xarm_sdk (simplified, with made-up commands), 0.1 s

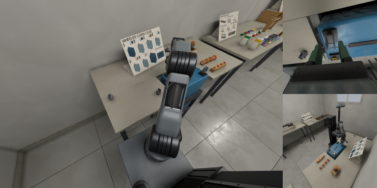R 474 -368 115, 1 0 -100, 6 -100 0, 47. Base. Head -27 52. Camera 7 132 610, 55 -28 -79, -46 -89 0
arm.set_servo_cartesian([473.6, -367.8, 115.4, 179.9, -0.4, 3.3])
arm.set_gripper_position(424)
base.move(0.0, 0.0, 0.0)
head.move(-27.5, 52.0)

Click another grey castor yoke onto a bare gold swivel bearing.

arm.set_servo_cartesian([459.7, -344.8, 128.3, 179.9, -0.4, 4.3])
arm.set_gripper_position(450)
head.move(-27.4, 52.0)
